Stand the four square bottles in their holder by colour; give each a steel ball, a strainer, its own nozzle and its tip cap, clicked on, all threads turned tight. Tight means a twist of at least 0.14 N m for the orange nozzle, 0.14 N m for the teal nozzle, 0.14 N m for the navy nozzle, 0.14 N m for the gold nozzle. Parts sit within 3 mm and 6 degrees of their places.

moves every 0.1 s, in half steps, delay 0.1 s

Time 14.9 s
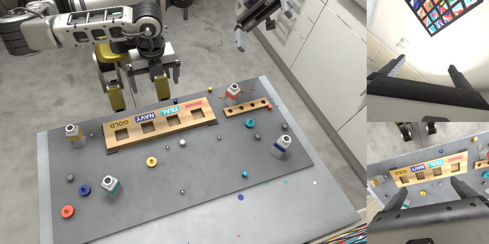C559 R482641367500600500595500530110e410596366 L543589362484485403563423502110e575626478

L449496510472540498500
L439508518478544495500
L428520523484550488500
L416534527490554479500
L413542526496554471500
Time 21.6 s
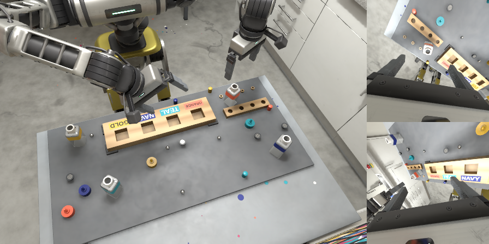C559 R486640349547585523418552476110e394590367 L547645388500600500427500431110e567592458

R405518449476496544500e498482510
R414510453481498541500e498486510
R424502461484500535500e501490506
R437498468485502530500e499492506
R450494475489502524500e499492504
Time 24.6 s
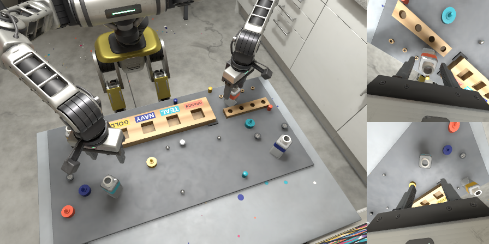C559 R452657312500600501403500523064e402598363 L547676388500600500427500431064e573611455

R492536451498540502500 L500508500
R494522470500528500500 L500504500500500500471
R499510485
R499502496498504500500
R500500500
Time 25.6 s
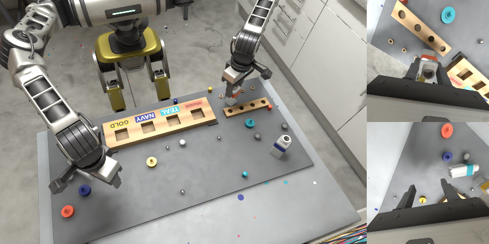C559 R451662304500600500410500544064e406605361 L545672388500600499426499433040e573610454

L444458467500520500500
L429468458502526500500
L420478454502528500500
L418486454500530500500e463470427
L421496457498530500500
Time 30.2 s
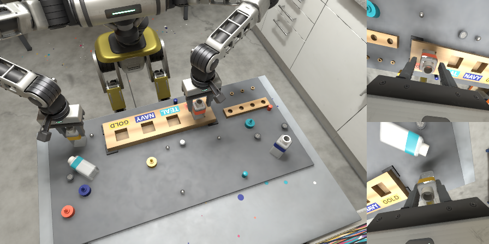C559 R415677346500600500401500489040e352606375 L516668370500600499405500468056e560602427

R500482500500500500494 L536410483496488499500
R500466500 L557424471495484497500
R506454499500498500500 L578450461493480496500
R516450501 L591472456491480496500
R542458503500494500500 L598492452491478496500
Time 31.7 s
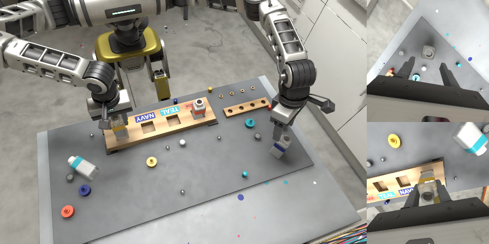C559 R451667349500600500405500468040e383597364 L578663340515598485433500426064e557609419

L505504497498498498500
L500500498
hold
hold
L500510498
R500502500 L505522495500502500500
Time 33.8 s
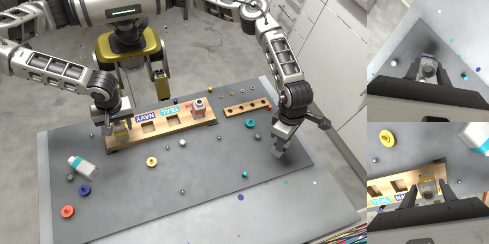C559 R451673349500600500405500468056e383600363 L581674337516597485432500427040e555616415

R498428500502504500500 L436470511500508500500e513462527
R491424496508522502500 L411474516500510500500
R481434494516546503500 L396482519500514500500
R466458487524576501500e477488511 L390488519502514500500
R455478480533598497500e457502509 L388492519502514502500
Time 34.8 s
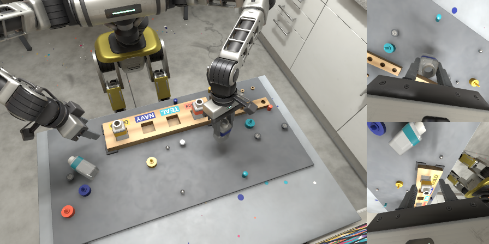C559 R433661340533591524440501580056e362601370 L530667345513597481417500444040e555603420

R445548453511608466500 L390498519500514502500e464476476
R447548452504608464500e401572579 L390498519500516502500e461482471
R451542453497604467500e420570577 L388500519500516500500
R461530463495580474500e446550562 L388500517500514500500
R476516477494554482500e469532540 L390500519500514500500
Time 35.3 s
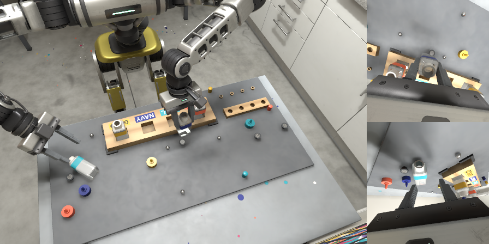C559 R418673327564572474537500593056e333621391 L497667351510597479409500458040e542597411

R490508488496528491500 L394500518500516502500
L398500517500514502500
L422502512502510500500
R498500500500500500500 L449502510502508500500
R500500500 L476500505
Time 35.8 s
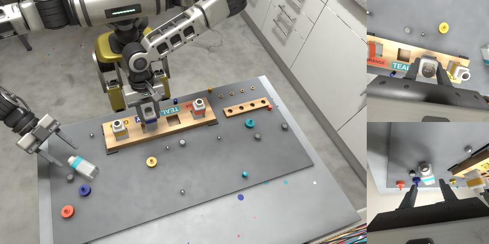C559 R417674325563569465549500587056e331623394 L474667355508598479405500468040e529596404

hold
hold
hold
R507508497 L500500500
R516516493 L500502500
R523524487 L500514500
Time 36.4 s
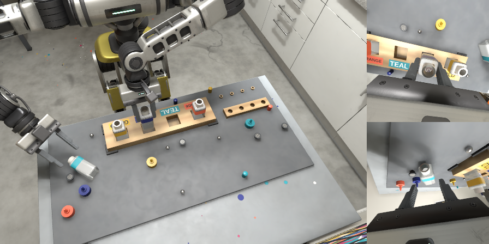C559 R418675325563569465549500587056e332622392 L473667356507598479405500468040e529596403

R528530485 L500528500
R530532484 L500536500
R528530485 L500534500
R521522490 L500526500
R512512492 L500516500
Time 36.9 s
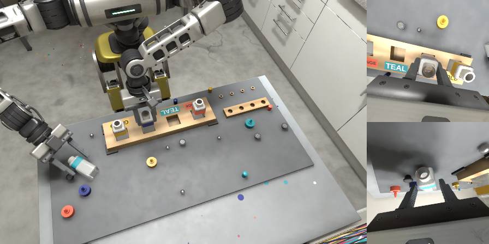C559 R425682321563569465548500587056e338621385 L473674356507598479405500468040e529599402

R505506495 L500508500498500500500
R502502498500500500479 L500502500498500500516
L500502500500500500500
hold
R500500500
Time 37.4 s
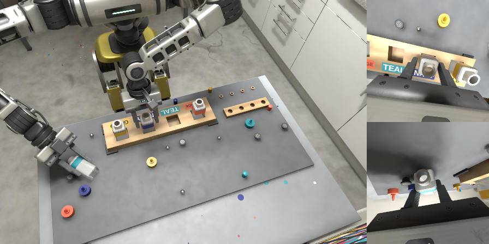C559 R426684320563569465549500587040e339621383 L473676356507597479405500468056e528600401

R500496500 L500496500
R500482500500500500494 L500480500
R500458500 L500458500
R500428500 L500432500
R502406500 L502418500
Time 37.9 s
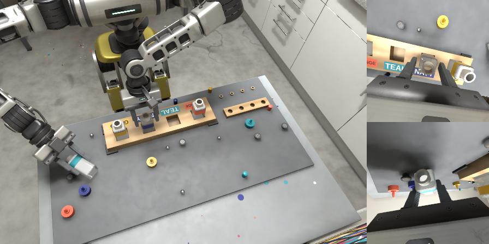C559 R426678320563569465549500587040e338620384 L473670356507597479405500468056e529596403

R502394500502498500500 L509428498
R505392505501494504500e501468506 L523454497502500500500
R521400517505478513500e524454485 L552488495506500501500
R542412534511460525500 L581512493509500504500
R562434552511442535500 L601530489509500504500e560524523
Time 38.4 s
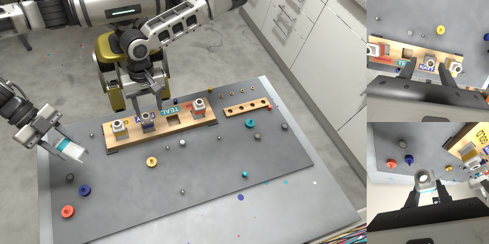C559 R429651323562574474539500592040e342610382 L481657355506598481405500468056e537595408

R574456563507432542500 L605538488510500502476
R579478568503430546500 L603544489510500502500
R581492569498430547500 L603548489511500504500
R580498564492432545500 L602548491511500504500
R581502562486432544500 L600548491510500502500
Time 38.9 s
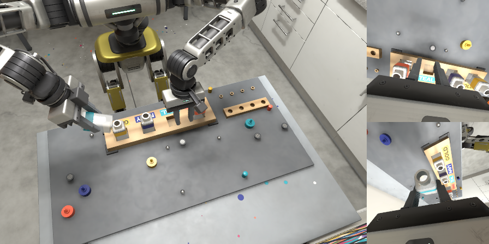C559 R449642340531595507477500597040e372594369 L508669352502600491405499468032e551604414

R581502560479430541500 L598548490510500502500
R582502556474430537500 L592546491510500502500
R585504553471432533500 L571536495508500502500
R587508551465432529500 L544522495504500501500
R586520547460430524500 L521510496
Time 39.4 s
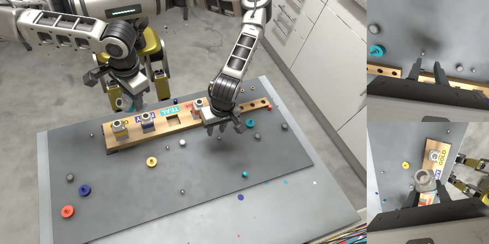C559 R469643354496600495427500568040e400587369 L530679350500600499405500469032e555612416

R585534545459430520500
R574554536456432513500e578492537
R560572525455432509500e559498531
R539588508454432503500
R523590499458434497500
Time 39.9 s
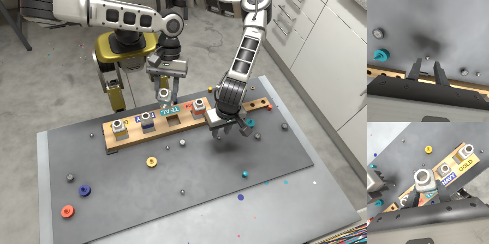C559 R491657364498586449400500503040e427585379 L533681349500600500405500469032e556613417

R511572498469448493500
R506548499478464495500
R502522498488482497500
R500506500
hold
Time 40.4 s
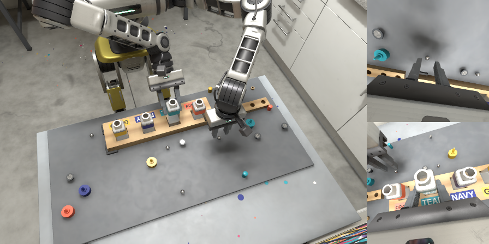C559 R494671364522572434405500468040e429587379 L533681349500600500405500469032e556613417

hold
R500514498
R500528498
R500536498
R500534500e511528488
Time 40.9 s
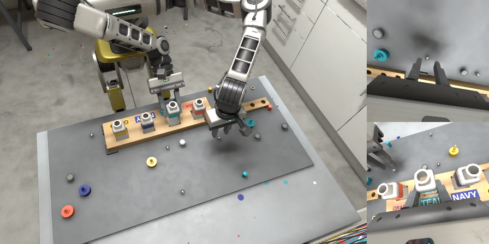C559 R494676364522572434405500469040e431590378 L533681349500600500405500469032e556613417

R500526500e503528484
R500516500e501524486
R500506500
R500504500502500500516
hold
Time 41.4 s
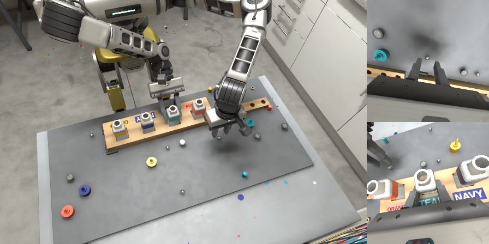C559 R494679364522572434405500469040e431594375 L533680349500600499405500469032e556613417

R500502500500500500500
hold
R500496500
R500480500
R500460500
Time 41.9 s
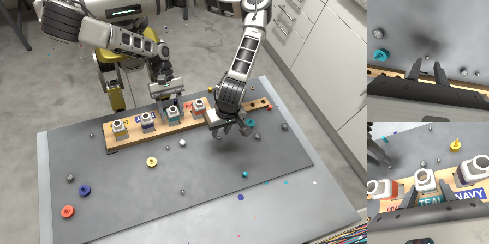C559 R494679364522572434405500469056e431594375 L533681349500600500405500469032e556613417

R500428500
R500406498502500500500
R498412489508500502500
R496436479517500506500
R493472456530500511500
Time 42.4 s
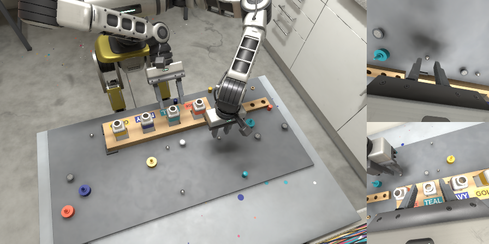C559 R493658361520577439405500469056e420585375 L533681349500600499405500469032e556613417

R489508436544500515500
R487544426550500517500
R487566426552500517476
R487582436552498517500
R489584448550498517500
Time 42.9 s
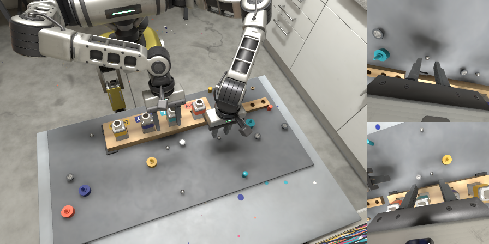C559 R490670344507598480405500469032e416603364 L533681349500600499405500469032e556613417

R492568472538500512500
R496546489523500507500
R498522498509500504500
hold
R500500500500500500500
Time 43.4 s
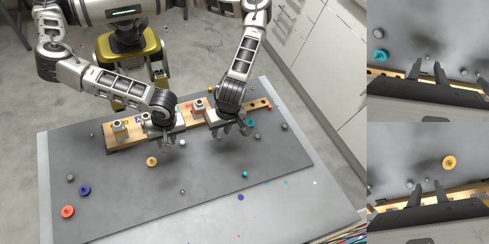C559 R489681340500600500405500469032e422614363 L533681349500600500405500469032e556613417

hold
R502502498 L500502500
R502512498 L500512500
R502526500 L502526500
R500534500 L502534500502500500500
R500532500 L502534500e497508495
R500524500 L500524500
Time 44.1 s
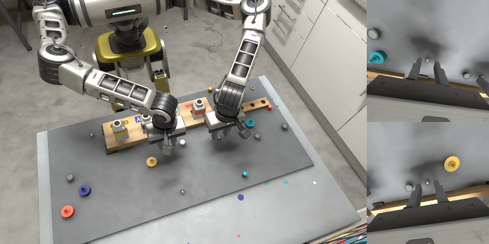C559 R489685340500600500405500469032e422617363 L533685349500600500405500468032e556615416

R500514500 L500514500
R500506500
R500504500
R500502500500500500478 L500500500500500500478
R500500500
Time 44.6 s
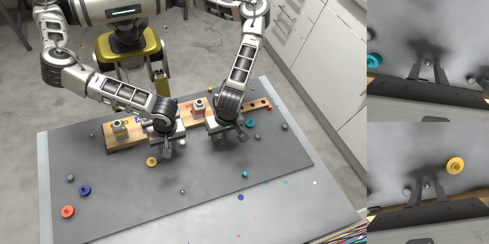C559 R489689340500600500405500469027e423619363 L533689349500600500405500469032e555616415

hold
hold
R500496500500500500497 L500498500
R500482500500500500505 L500486500500500500496
R498460502 L498468500
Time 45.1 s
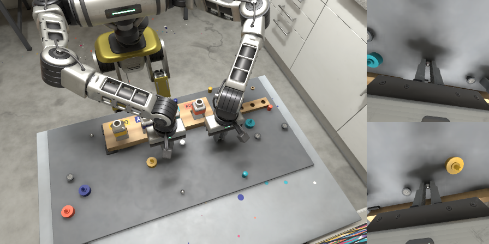C559 R489688340500600500405500469013e422618363 L533688349500600500405500469013e555615415

R492430507 L497442503
R484406515 L492422509
R471400529 L481416522
R459410540e446432505 L469422538
R446428552e436440505 L459432550
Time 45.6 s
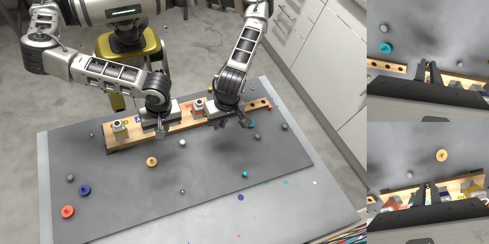C559 R483665345500600500405500469013e413603363 L529669354500600500405500469013e557606420

R440446559 L453444559
R451468549 L448456562
R466484534 L451464559e505470526
R484496517 L464478543
L478488528
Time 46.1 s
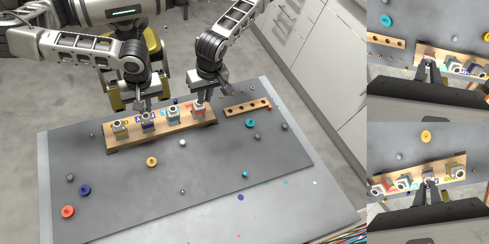C559 R472657356500600500405500469013e401596364 L517658369500600500405500469013e559599427

L489496512
L495498503
hold
hold
R500512500 L500512500
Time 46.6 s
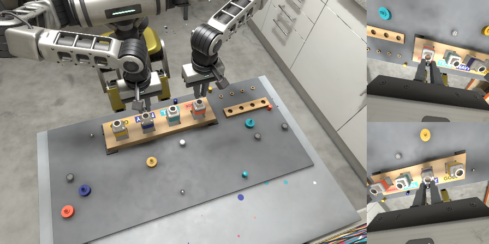C559 R472657356500600500405500469013e401596364 L515657371500600500405500469013e559598428

R500522500 L500522500
R500528500 L500528500
R500528500 L500528500
R500520500 L500522500498500500500
R500512500 L500512500
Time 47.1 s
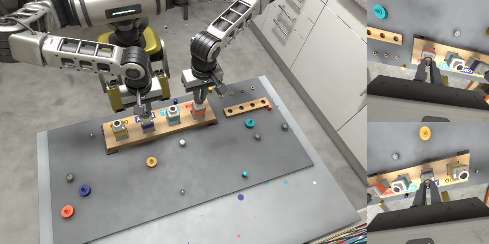C559 R472663356500600500405500469013e401599363 L515663370500600500405500469013e559601427

hold
R498502500500500500510 L500502500500500500510
hold
hold
hold
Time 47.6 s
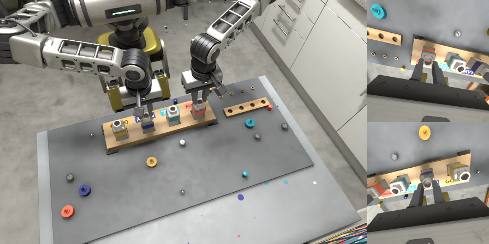C559 R472664356500600500405500469023e401599363 L515664371500600500405500468023e560601427

R500498500
R496486499500502500500 L499494494
R486472497500506500500 L497490485498500500500
R456466495500520500500 L490498459494500499500
R426468492500536500509 L484510431489500496509
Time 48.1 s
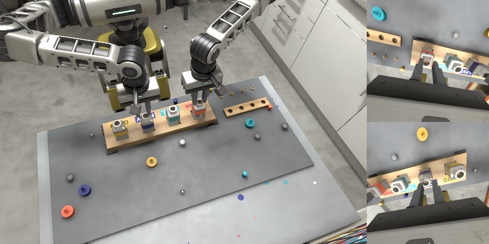C559 R468659356500600500403500475023e397597364 L514663366500600498405500468023e558601424

R402480489500546500500 L480520412485500495500
R394494488500550500500 L478524403483500494500
R394512490500552500500e401500522 L479528399481500494500
R396526490502554500500e407508525 L479528399481500494500
R402542489502554502500 L478528401481500494500
